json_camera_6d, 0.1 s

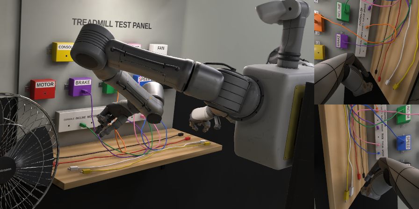R 194 110 2018, 16 57 80, -94 -17 30, 9, tips 16 33 134, 17 69 135, 6 47 80, -11 43 71. L -198 98 1587, -68 71 -16, 48 27 -84, 10, tips 16 -32 134, 16 -69 135, 7 -47 80, -11 -43 71. Base. Camera 588, 10 -97 -21
{"right": {"position": [0.194, 0.110, 2.018], "rotation": [-0.310, 0.802, -0.510, -0.938, -0.169, 0.303], "gripper": 0.009, "thumb": [0.016, 0.033, 0.134], "index": [0.017, 0.069, 0.135], "middle": [0.006, 0.047, 0.080], "ring": [-0.011, 0.043, 0.071]}, "left": {"position": [-0.198, 0.098, 1.587], "rotation": [0.552, 0.650, 0.522, 0.478, 0.266, -0.837], "gripper": 0.010, "thumb": [0.016, -0.032, 0.134], "index": [0.016, -0.069, 0.135], "middle": [0.007, -0.047, 0.080], "ring": [-0.011, -0.043, 0.071]}, "base": [0.000, 0.000, 0.000]}

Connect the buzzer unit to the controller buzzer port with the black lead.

{"right": {"position": [0.180, 0.117, 2.042], "rotation": [-0.422, 0.780, -0.461, -0.865, -0.194, 0.463], "gripper": 0.009, "thumb": [0.016, 0.033, 0.134], "index": [0.017, 0.068, 0.135], "middle": [0.006, 0.047, 0.081], "ring": [-0.011, 0.043, 0.071]}, "left": {"position": [-0.232, 0.146, 1.570], "rotation": [0.481, 0.644, 0.594, 0.611, 0.240, -0.754], "gripper": 0.010, "thumb": [0.016, -0.032, 0.134], "index": [0.016, -0.069, 0.135], "middle": [0.006, -0.047, 0.080], "ring": [-0.011, -0.043, 0.071]}, "base": [0.000, 0.000, 0.000]}
